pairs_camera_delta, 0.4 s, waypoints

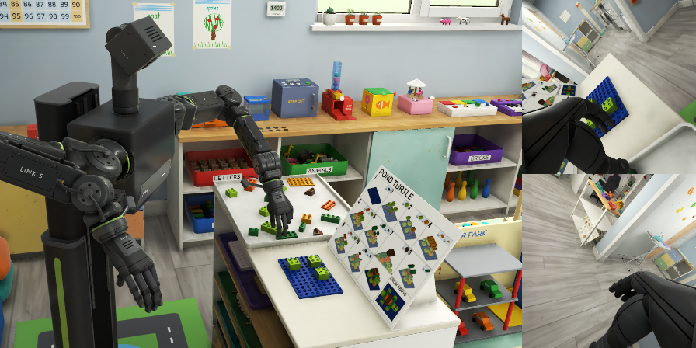R -228 219 1066, -6 91 40, 80 28 -52, 81, tips 13 -10 103, 18 89 104, 3 90 105, -11 90 102, -24 88 86. L 49 166 1731, 4 91 42, -39 -38 84, 45, tips 13 -10 105, 20 -68 105, 5 -68 105, -8 -34 55, -18 -33 50. Base. Camera 910, 5 -92 -40

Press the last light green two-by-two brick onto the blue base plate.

R: position x=+0 y=+0 z=+0 thumb thumb_x=+0 thumb_y=+0 thumb_z=+0 | L: position x=-64 y=-66 z=+140 rotation rx=-1.0 ry=-6.9 rz=+0.5 grip=+1 thumb thumb_x=+0 thumb_y=+0 thumb_z=+0 index index_x=+0 index_y=+0 index_z=+0 ring ring_x=+0 ring_y=+0 ring_z=+0 little little_x=+0 little_y=+0 little_z=-1 | base forward=+0 left=+0 turn_left=+0.0
